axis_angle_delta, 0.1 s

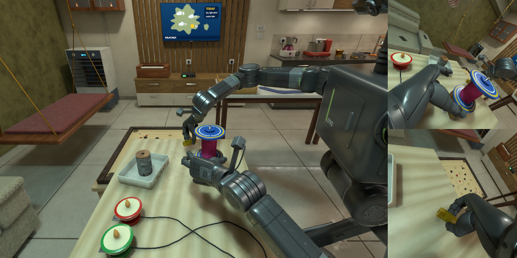R 557 -208 48, -10 15 -98, 65 -74 -18, 21, tips 15 28 124, 24 64 125, 6 64 125, -10 43 56, -22 42 51. L 463 58 154, -2 -93 -38, -100 2 0, 96, tips 15 12 123, 24 -106 124, 6 -107 125, -10 -40 66, -21 -39 60. Base. Camera 422 574 537, 13 -87 -47, -99 -15 0

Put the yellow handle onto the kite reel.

right position: 0.0 -0.7 0.0; rotation: -0.13 -0.07 0.99 10.1; gripper: 0.6; thumb: 0.2 1.6 -0.5; index: -0.1 -0.9 -0.3; middle: 0.0 -0.7 -0.3; ring: 0.0 0.1 0.0; little: 0.0 0.0 0.0
left thumb: 0.0 0.0 -0.1; index: 0.0 -0.1 0.0; middle: 0.0 0.0 0.0; ring: 0.0 0.0 -0.1; little: 0.0 0.0 0.0
base: 0.0 0.0 0.0
